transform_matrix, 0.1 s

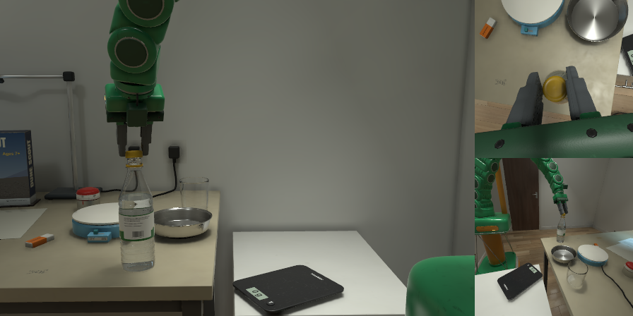R 421 597 233, 49 16 -85, 30 -95 -1, 31. Camera -393 418 344, 99 -2 -16, -2 -100 0
matrix: 0.815 0.302 0.494 0.421 0.255 -0.953 0.161 0.597 0.520 -0.005 -0.854 0.233; gripper: 0.031

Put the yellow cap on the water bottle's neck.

matrix: 0.803 0.294 0.518 0.420 0.244 -0.956 0.164 0.597 0.543 -0.005 -0.840 0.230; gripper: 0.000
